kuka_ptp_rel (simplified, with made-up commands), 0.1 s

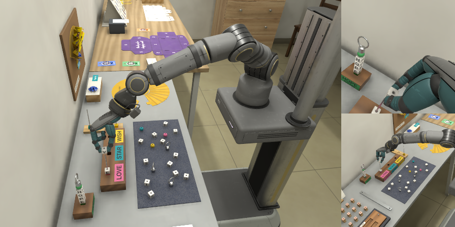R joints -43 52 -35 68 52 30 -1, 637 272 131, 0 34 -94, 100 -1 0, 4, tips 13 26 104, 13 49 106, 5 38 53. Torso joints 538. Camera 546 812 665, -15 -78 -60, -99 15 5

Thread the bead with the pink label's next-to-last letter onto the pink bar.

PTP_REL {A1 0.03, A2 0.29, A3 0.22, A4 0.17, A5 0.10, A6 -0.47, A7 -0.06}
GRIP(0.0)
